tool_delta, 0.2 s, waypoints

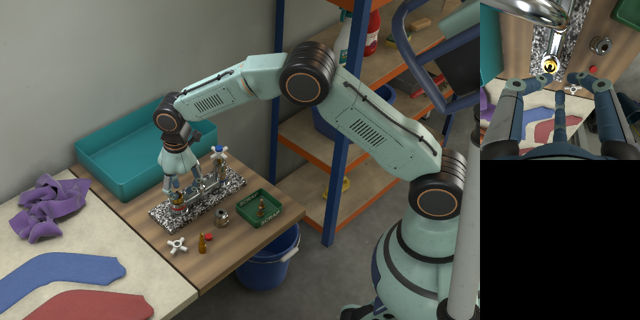R -158 1105 1087, 0 100 0, 50 1 -87, 27, tips 0 -21 147, 18 11 147, -19 11 146. Base. Camera 1226, 0 68 74, 100 0 0

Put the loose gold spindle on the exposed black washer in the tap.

R499548498500500500501t500499500i500500500m500500500 B500500500
